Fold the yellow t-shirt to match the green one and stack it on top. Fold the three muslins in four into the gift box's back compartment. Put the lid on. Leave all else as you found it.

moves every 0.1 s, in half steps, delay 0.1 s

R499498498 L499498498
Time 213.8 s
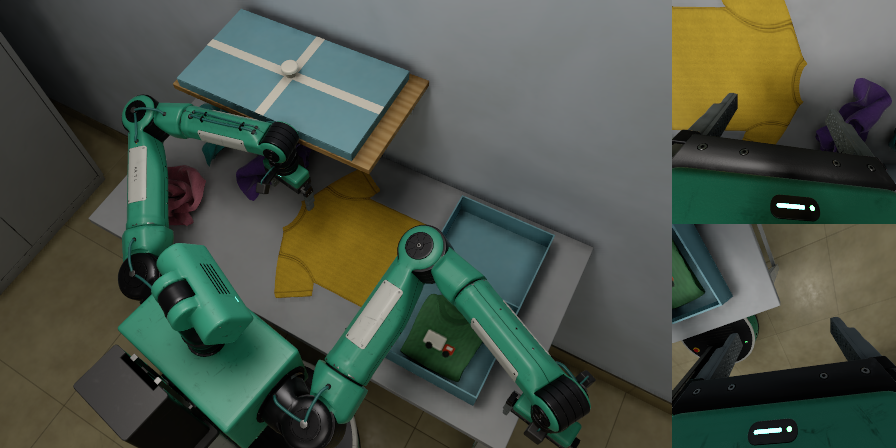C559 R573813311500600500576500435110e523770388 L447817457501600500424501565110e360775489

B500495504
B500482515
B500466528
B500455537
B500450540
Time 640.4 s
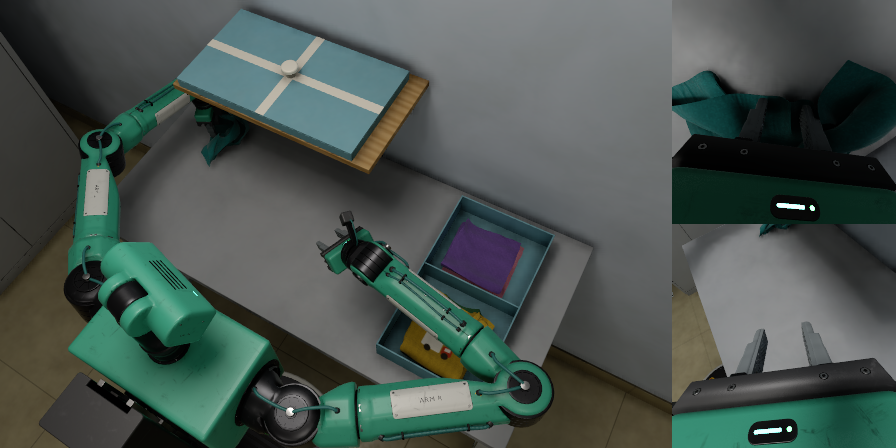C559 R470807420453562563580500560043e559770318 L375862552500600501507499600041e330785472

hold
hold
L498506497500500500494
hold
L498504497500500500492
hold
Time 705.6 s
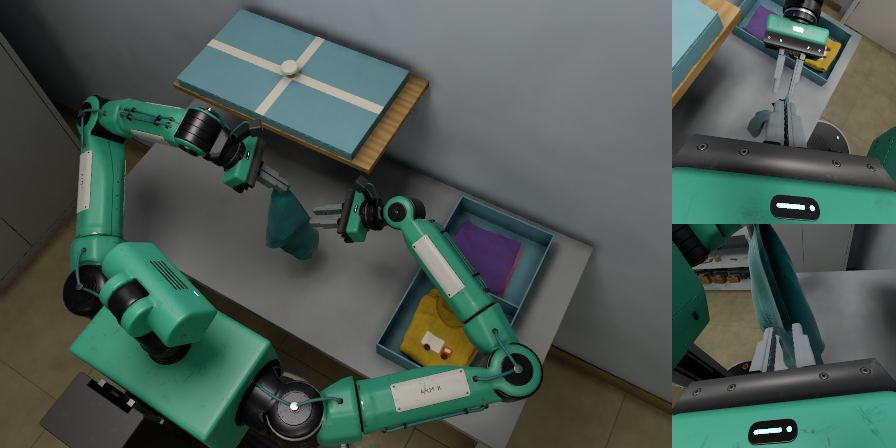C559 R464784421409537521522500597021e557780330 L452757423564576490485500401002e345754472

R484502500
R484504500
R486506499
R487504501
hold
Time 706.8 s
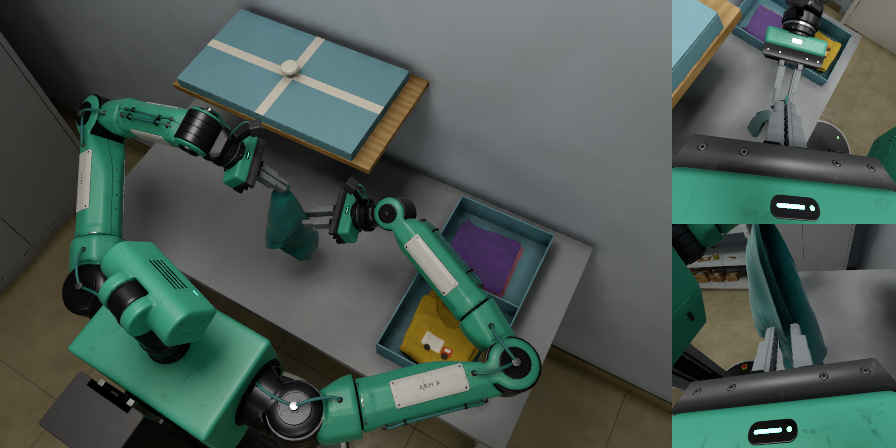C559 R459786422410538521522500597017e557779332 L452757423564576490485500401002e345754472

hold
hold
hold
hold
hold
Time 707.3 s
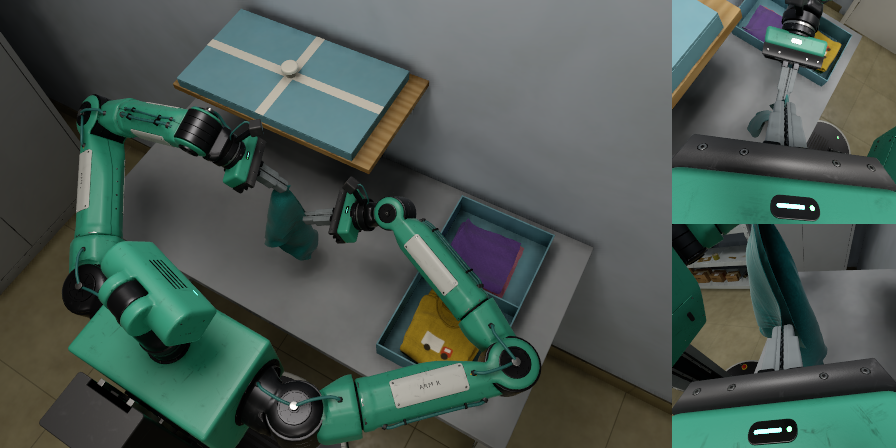C559 R459786422410538521522500597002e557779332 L452757423564576490485500401002e345754472

hold
hold
hold
hold
hold
R494496497499502498500 L487498501499494503500
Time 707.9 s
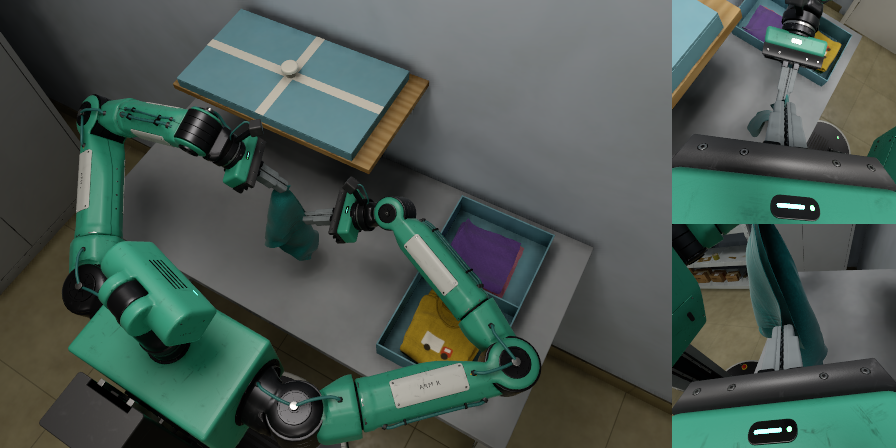C559 R459786422410538521522500597002e557779332 L452757423564576490485500401002e345754472

R486492496499506494500 L475498505499488505500
R477488497498510492500 L463500508501484509500
R473488497497512490500 L453500511500480512500
R471486498496514489500 L448500514500476512500
R471486498495516487500 L446500515501474513500
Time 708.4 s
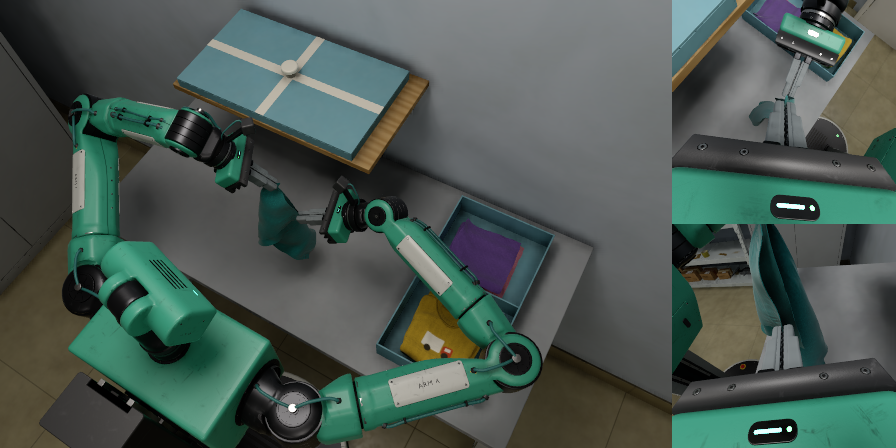C559 R455784422413543526529500596002e557773333 L445757425560580497496499400002e340751471

R468484498496516486500e492436510 L448502514501474513500
R467484496497514488500e488434512 L447502512499474514500e467482487
R467484496496512489500 L448502510494476513500e465488488
R467484496493508488500 L449500509488478512500e467496491
R467484496493506488500 L452502509484480512500e468504493
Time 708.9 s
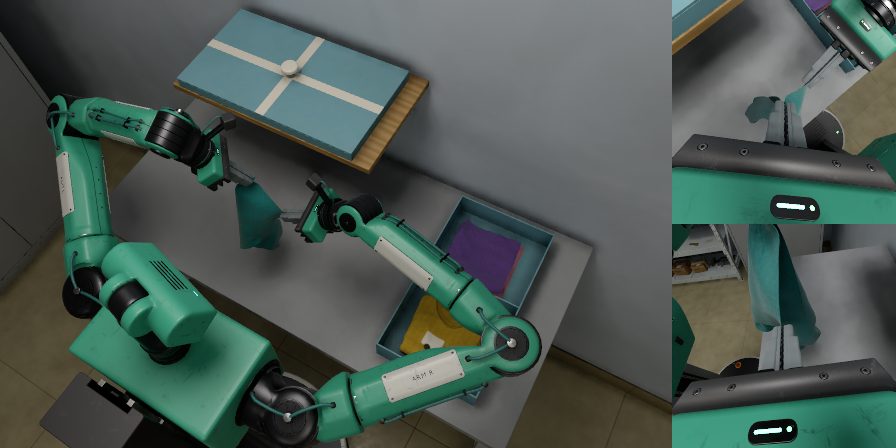C559 R447780421423553535541500591002e554757336 L431758429549587509520498402002e331747468

R467482496495506487500 L452504509482480513500
R467482496495506487500 L453506507481480511500
R466480494495504487500 L454504504483480510500
R465482495493504488500 L454506504483480510500
R466486497493506488500 L456506505483480510500
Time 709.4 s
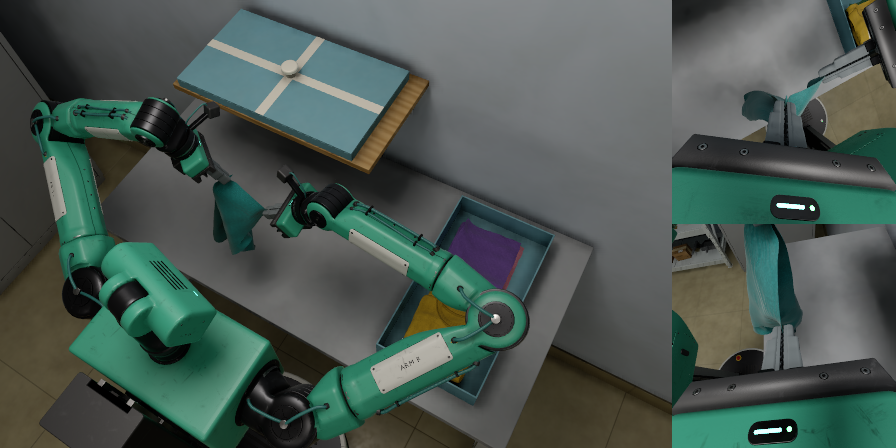C559 R438776421432564535546500589002e547741342 L418759432539592502539486409002e321749465

R466488497493506488500 L458508504481480511500
R465490495494504490500 L455508503481480511500
R465494495496504489500e460450523 L456508500484480512500e462510487
R465496495496504489500e458450522 L456510500485480511500
R464498493493502488500e458458527 L456514500491480508500
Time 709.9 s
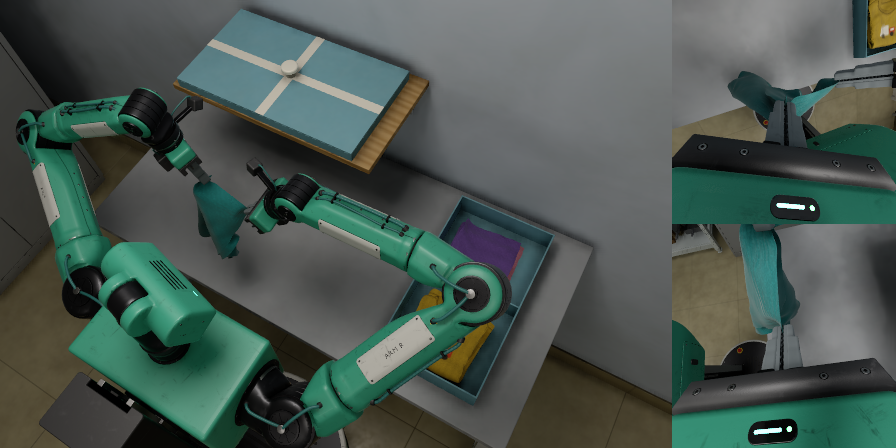C559 R429773420441573534550500587002e537727349 L406762434530595493557476422002e312752463

R462502494494500490500 L456518500492480507500
R462504494494500490500 L458524499494480506500
R462506494494500490500 L459528496494480506500
R462506494494500490500 L459528496494480506500
R465508495495500491500 L462528494494482506500
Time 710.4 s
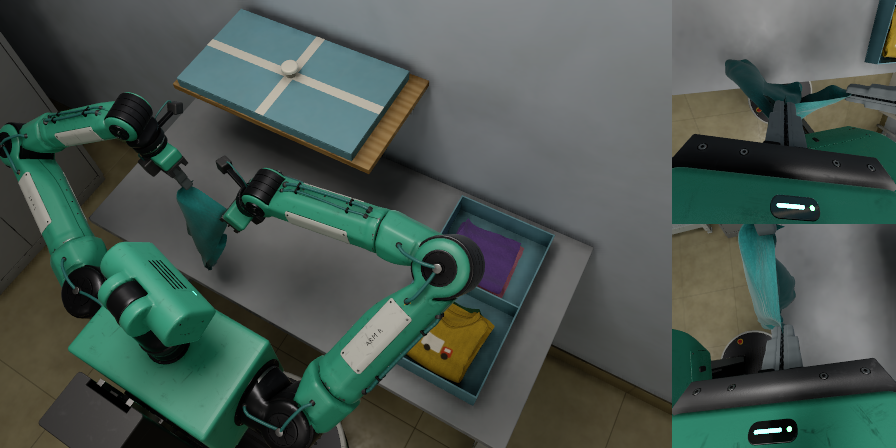C559 R419774420449581530551500586002e525717356 L395768434526596490572474436002e300757457

R472506496496500493500 L471522494496486505500
R482504497497500495500e473484513 L481516495498490504500
R493502495e484490505 L491508496
L498500497500498500500
hold
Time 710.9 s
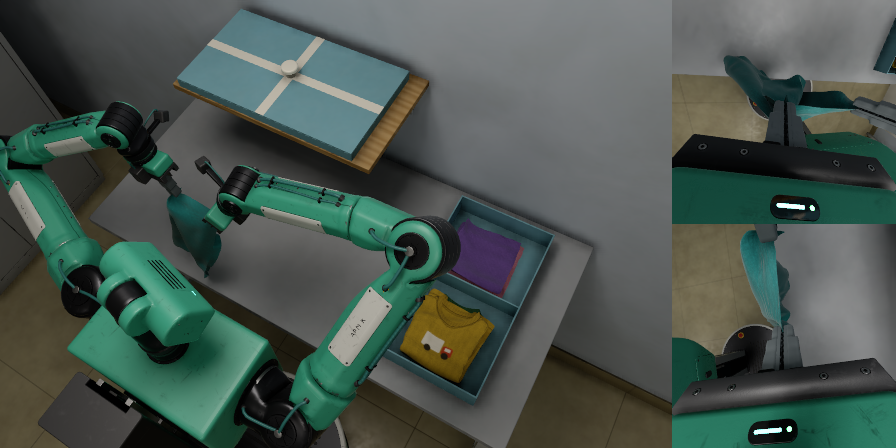C559 R412776419454585527551500586002e517712361 L387774434523597490580475446002e292761453

hold
hold
hold
hold
R502498496 L502498496
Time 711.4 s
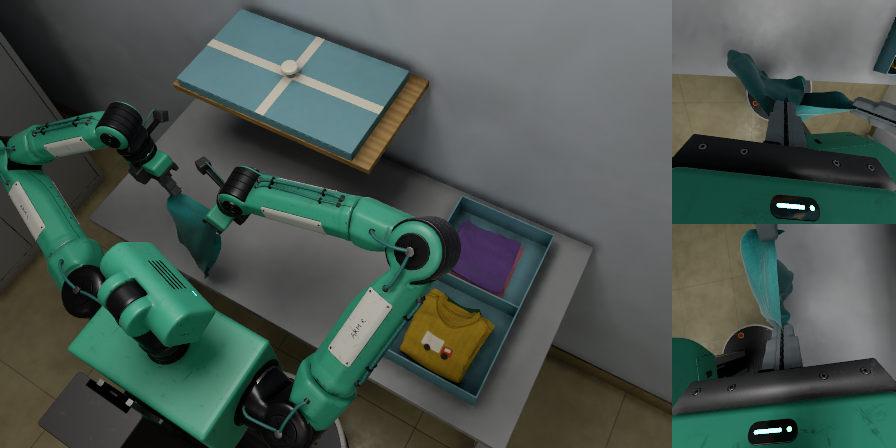C559 R412776419454585527551500586002e517712361 L387773434524597490580475446002e292761453

hold
L502498496
hold
hold
hold
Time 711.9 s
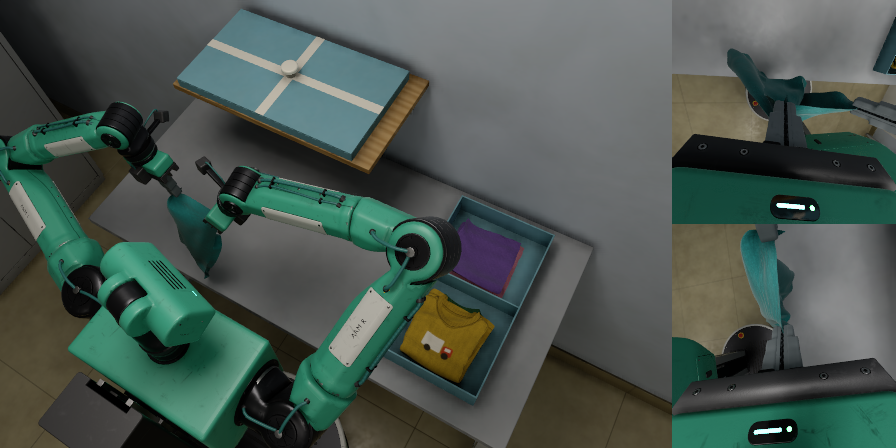C559 R412776419454585527551500586002e517712361 L388773434524597490580475446002e292761453

hold
hold
hold
hold
hold
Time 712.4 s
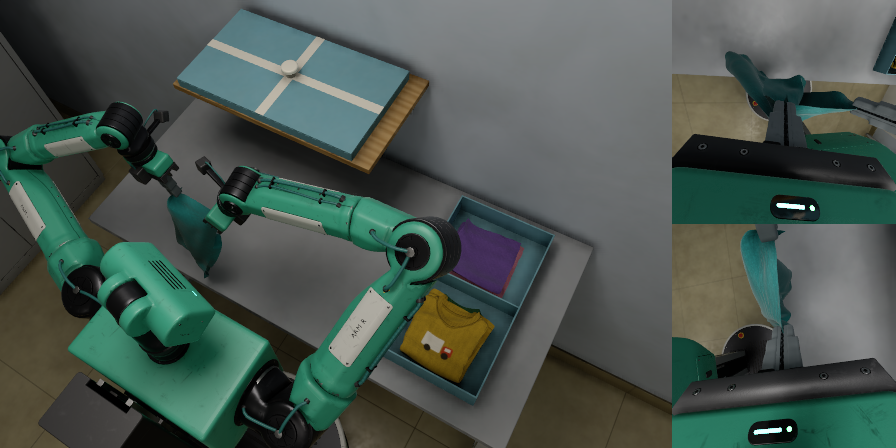C559 R412776419454585527551500586002e517712361 L388773434524597490580475446002e292761453

hold
hold
hold
hold
hold
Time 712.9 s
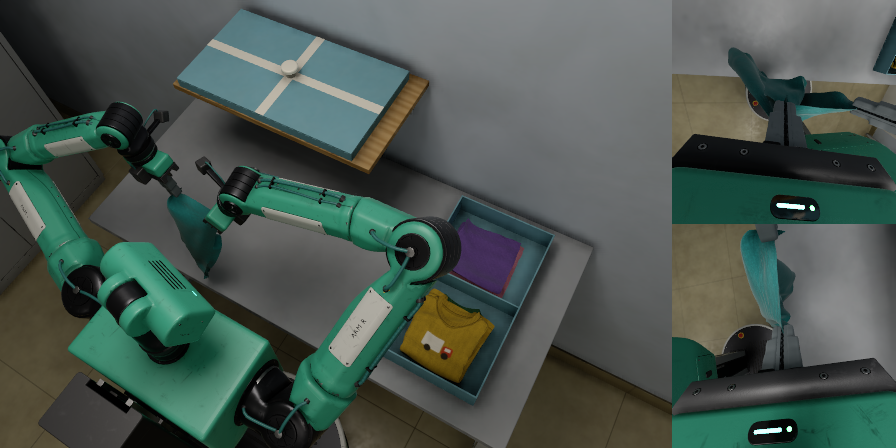C559 R412776419454585527551500586002e517712361 L388773434524597490580475446002e292761453

hold
hold
hold
hold
hold
R503502501502500499500 L503504501502500499500
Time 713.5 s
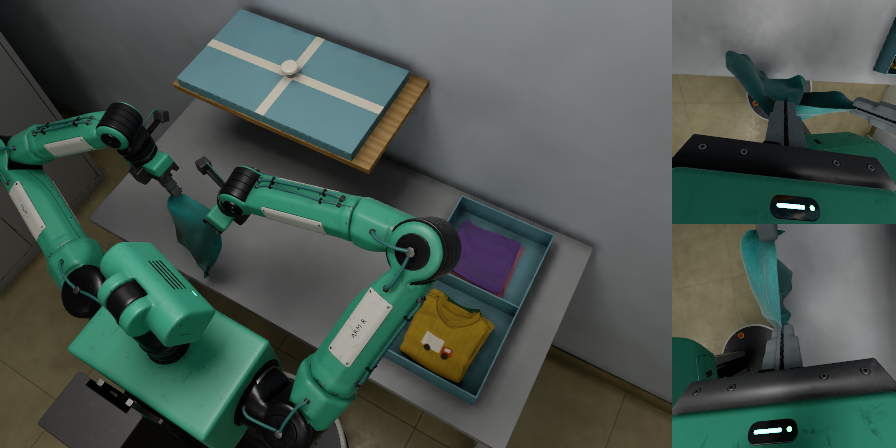C559 R412776419454585527551500586002e517712361 L388773434524597490580475446002e292761453

R507508508502502496500 L507512508503498498500
R509516516504502495500 L509518516505498497500
R511520519507502496500 L511524519509496495500
R513524522509504495500 L515528521509496495500
R515526521508504493500 L516528523509496495500
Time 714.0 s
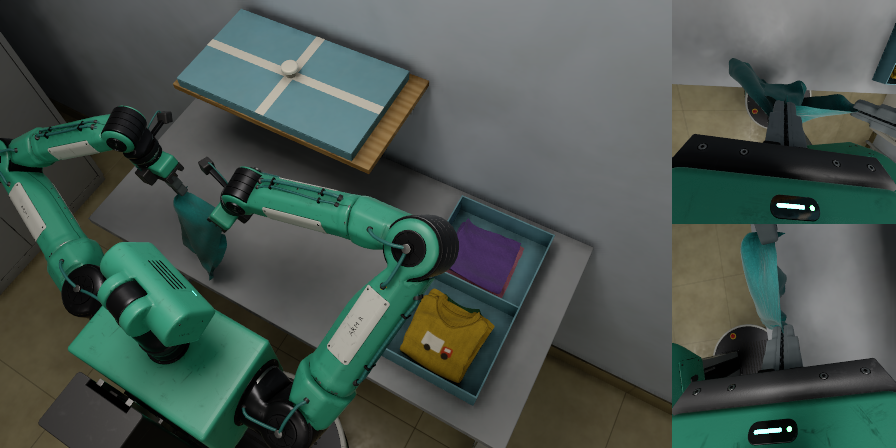C559 R414780423457585530552496585002e516712362 L390779438527596495581475446002e291763453

R515526521508504493500 L516530523510496494500
R516526523508504493500e487494505 L514530524510496494500
R516526523508502493500e485494506 L513530522510496494500e493506495
R516526523508502493500e486494508 L515530521510496494500
R515526521509504495500 L515528521510496494500
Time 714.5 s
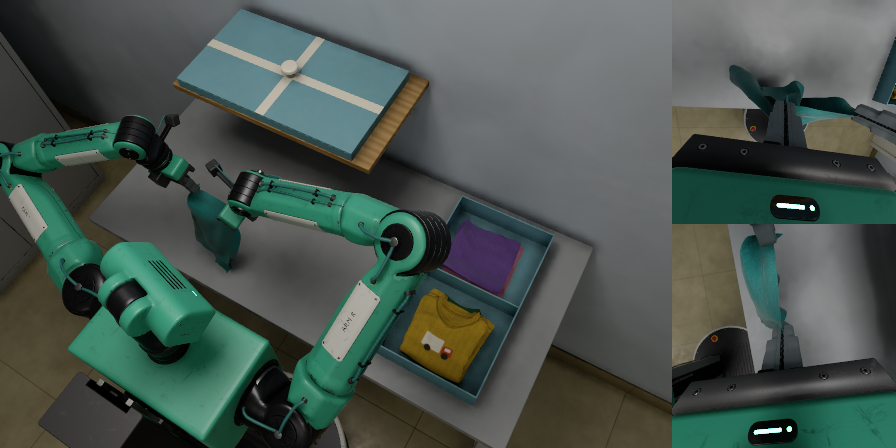C559 R418788431464585537554487583002e513711363 L394787445532595504581475447002e290766452

R517528520509504495500 L515530521510496497500
R517528520507502496500 L516530523510498497500
R515528521507502496500 L518530522507498496500
R516530523505502497500 L516532523507498496500
R518530522505502497500 L516530523507498496500
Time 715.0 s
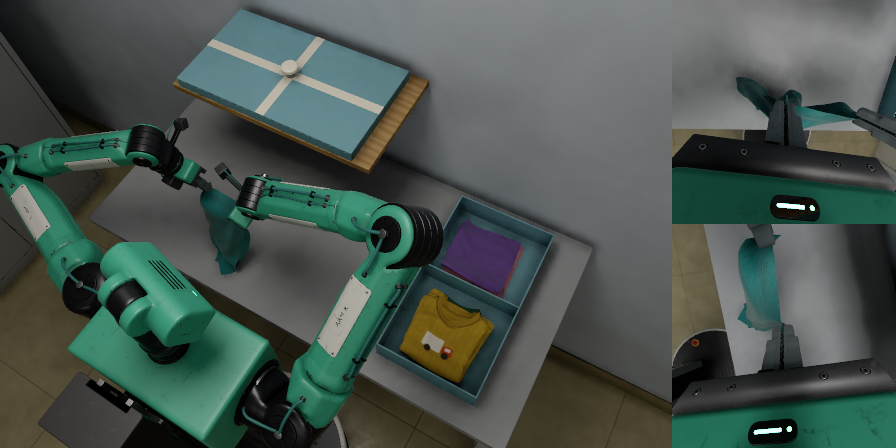C559 R422796437468584544555479581002e509710366 L398796452535593512581476447002e289769452

R519530524e493508516 L519530524505498497500
R519530524503502498500e491508517 L519530524505500497500
R520532523503502498500 L519532524505500497500
R519532521505502497500 L519530521505498497500
R518532519505500497500 L518530519505498497500
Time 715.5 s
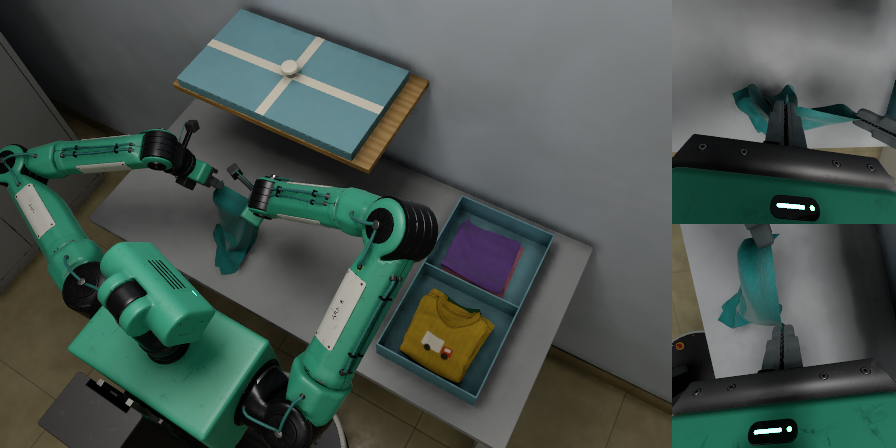C559 R427805444470583546556476579002e508713370 L403805459538591516581476447002e290772453

R517532518505500497500 L517530518507500496500
R516530516503502498500 L516530516507500496500
R514532513503502498500e491510517 L514532513505498497500
R514532508503502498500 L512532509503498498500
R512530505 L512530505
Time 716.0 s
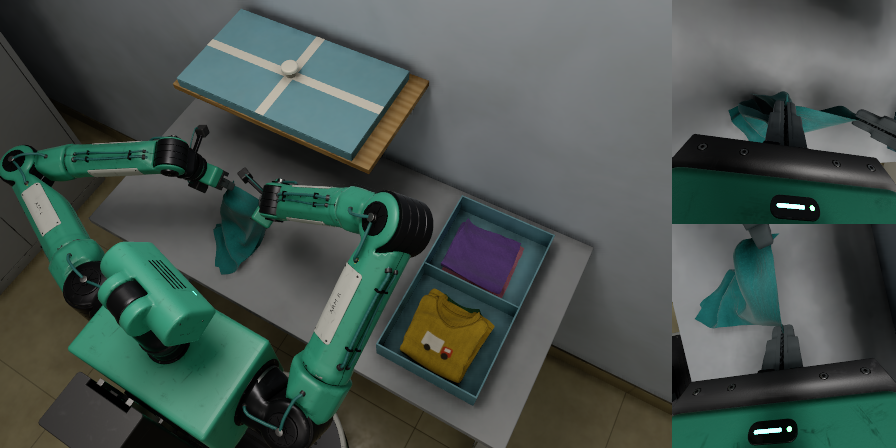C559 R431814450473582550556472578002e507716374 L407814464540589521581476446002e292775455

R514530501 L513530499501500502500
R517530497 L516532495498500504500
R521530492 L518530492498500504500e521504516
R523532489 L523530489498500504500
R525532488498500501500 L525530488498500504500
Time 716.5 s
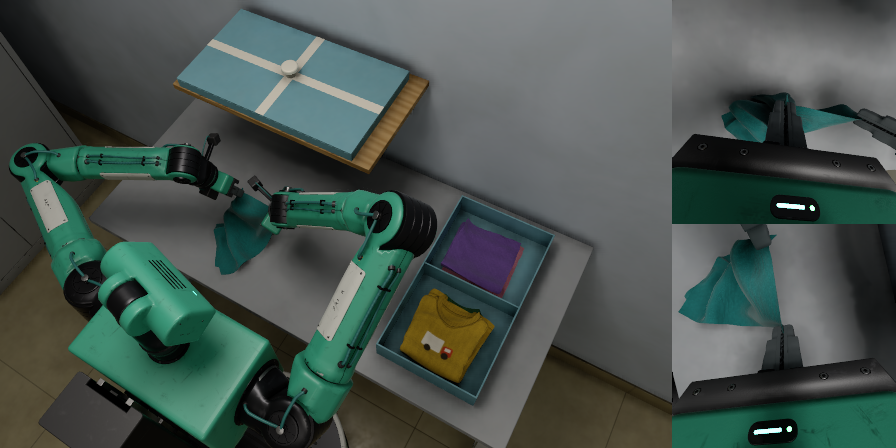C559 R436823450473582550556471578002e509721377 L411823464539590520581477446002e296778458

R529530486 L529530486496500505500
R530530485 L528530484496500505500
R530530485500498500500 L529532483498500504500
R530530485498498501500e524520498 L529530483498500504500
R529530483e523520496 L529530483498500504500
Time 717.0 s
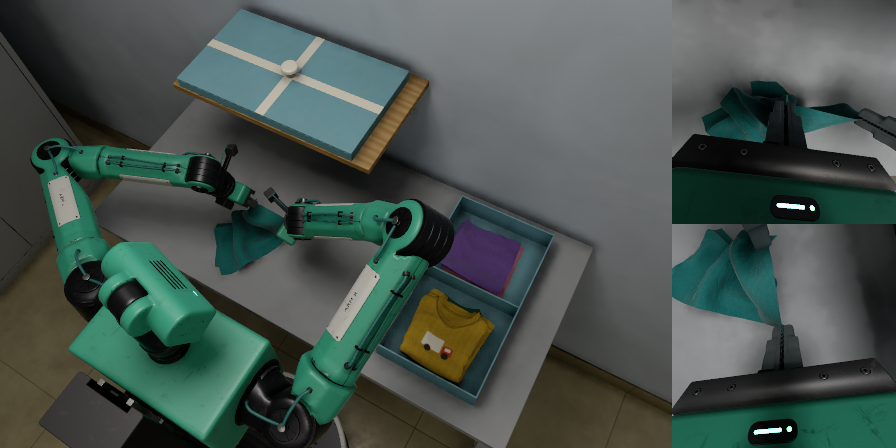C559 R444832447472583549555472579002e516728376 L419832461535592517582479447002e306781463

R529530483e525524495 L528530484496500505500
R529530486 L528530484496502505500
R527528487498500501500 L526530485495502503500
R527530487 L526530485495500503500
R525528488 L524528486496500505500
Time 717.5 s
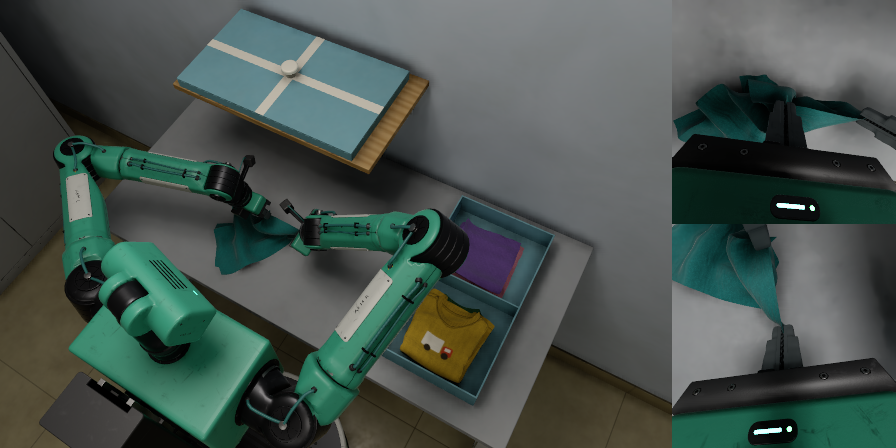C559 R451840443471583547555474579002e523734375 L426841457532594512582479447002e317785468

R527530487500500500500 L524528486494500506500
R527528487e531536489 L525530483494500506500
R526528485498500501500e539550484 L525530483494500506500
R526528485e542550478 L526530485494500506500
R527528487e538552478 L526528485494500506500
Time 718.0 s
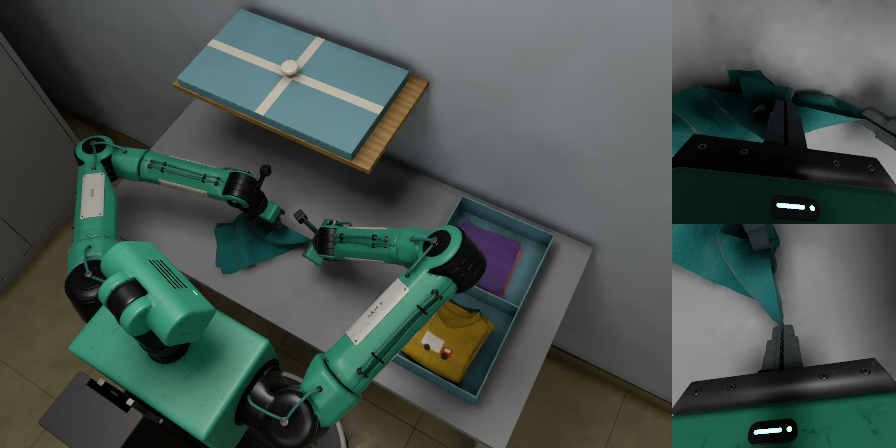C559 R458848440471584546555475579002e532744371 L433849453527596507583481448002e327789471

R527528487e535552477 L525528483496502505500
R527528487499500503500e533548476 L524528486496502505500
R527528487e525538479 L524528486494500506500
R522524487e521536481 L523524484493500504500
R518520487e518532483 L518520487497500502500
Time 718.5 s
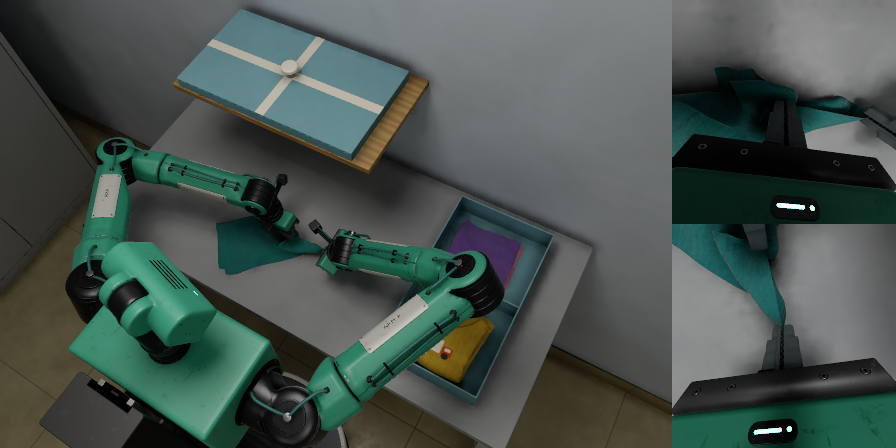C559 R466857437470583546556476580002e541756365 L440858450522598502584482449002e337793472

R514512492e514526485 L511512491498500501500
Re506514494 L504508495
R501502497499500498500
hold
hold
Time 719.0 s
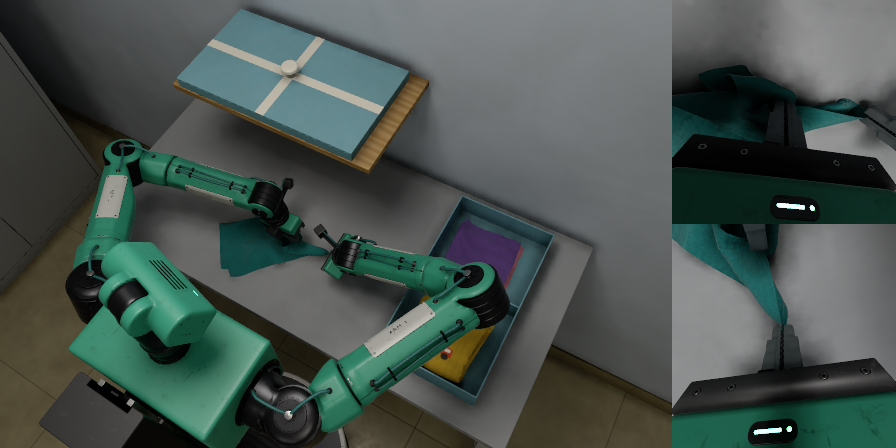C559 R468859436470584546555476580002e544762362 L442860448521598500584482449002e341795472

L499498498
L499496498500500500514
L499494498
L499494498500500500509
hold
